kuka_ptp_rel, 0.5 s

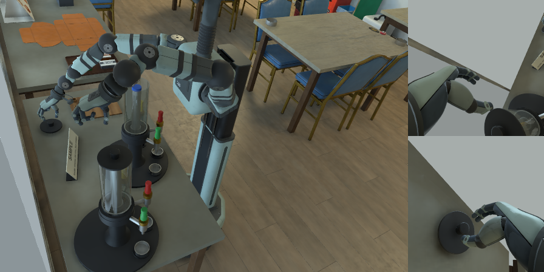R joints 94 22 -1 56 -13 -3 -17, 641 -368 808, 0 2 -100, 100 0 0, 44, tips 13 11 104, 20 67 106, 5 67 105, -8 34 55. L joints 153 30 36 69 51 -46 -63, 570 274 1287, -1 0 -100, -93 37 1, 55, tips 13 -5 104, 20 -73 105, 6 -73 106, -8 -34 55. Torso joints 773. Base. Camera 727 1029 1939, -44 -60 -66, -87 47 16

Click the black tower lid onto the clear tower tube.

R: PTP_REL {A1 -7.74, A2 -0.43, A3 1.99, A4 -8.22, A5 -0.55, A6 -0.79, A7 1.10}
R: GRIP(36.0)
R: SET_thumb({thumb_x -0.1, thumb_y 5.8, thumb_z 0.0})
R: SET_index({index_x 0.0, index_y -4.7, index_z 0.0})
R: SET_middle({middle_x 0.0, middle_y -4.5, middle_z 0.1})
L: PTP_REL {A1 0.06, A2 0.06, A3 0.01, A4 0.09, A5 0.02, A6 0.04, A7 0.00}
L: GRIP(55.5)
